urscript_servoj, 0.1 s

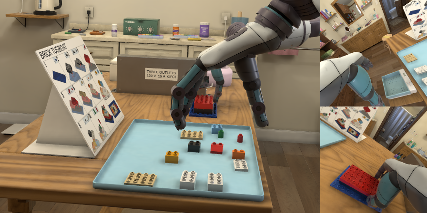R joints 143 72 -114 104 75 -49 32, 776 -420 43, -1 0 -100, 99 14 -1, 36, tips 21 20 153, 21 97 154, 9 56 79. L joints 104 98 -50 123 76 -78 46, 580 543 216, 0 0 -100, -94 -33 0, 119, tips 22 14 152, 30 -130 154, 6 -130 154. Torso joints 283. Base. Camera 458 1436 438, 24 -94 -23, -97 -26 4
servoj([2.4941, 1.2502, -1.9837, 1.8236, 1.3073, -0.8509, 0.5508]) # right
rq_move(177) # right
set_thumb([0.021, 0.020, 0.153]) # right
set_index([0.021, 0.097, 0.154]) # right
set_middle([0.009, 0.056, 0.079]) # right
servoj([1.8196, 1.7106, -0.8754, 2.1412, 1.3315, -1.3561, 0.8061]) # left
rq_move(0) # left
set_thumb([0.022, 0.014, 0.152]) # left
set_index([0.030, -0.130, 0.154]) # left
set_middle([0.006, -0.130, 0.154]) # left
set_torso([0.283])
set_base([0.000, 0.000, 0.0000])

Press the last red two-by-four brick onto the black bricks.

servoj([2.4898, 1.2499, -1.9820, 1.8210, 1.3141, -0.8564, 0.5439]) # right
rq_move(206) # right
set_thumb([0.021, 0.023, 0.152]) # right
set_index([0.022, 0.093, 0.154]) # right
set_middle([0.009, 0.055, 0.080]) # right
servoj([1.8203, 1.7078, -0.8735, 2.1407, 1.3308, -1.3597, 0.8066]) # left
